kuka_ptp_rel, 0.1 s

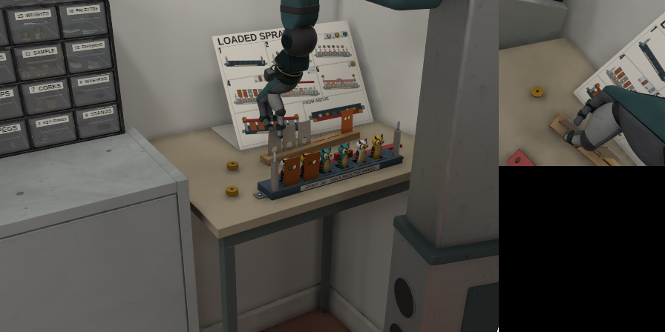R joints -23 78 102 -25 2, 458 187 76, -21 -7 -97, 91 35 -22, 6, tips 21 20 124, 20 47 119, 5 35 72. Torso joints 942. Base. Camera -722 516 551, 89 -20 -42, -23 -97 -2

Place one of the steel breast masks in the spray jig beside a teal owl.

PTP_REL {A1 0.01, A2 -0.02, A3 0.06, A4 -0.05, A5 0.00}
GRIP(5.5)
SET_thumb({thumb_x -1.0, thumb_y 1.0, thumb_z 0.5})
SET_index({index_x 0.0, index_y -1.5, index_z -0.5})
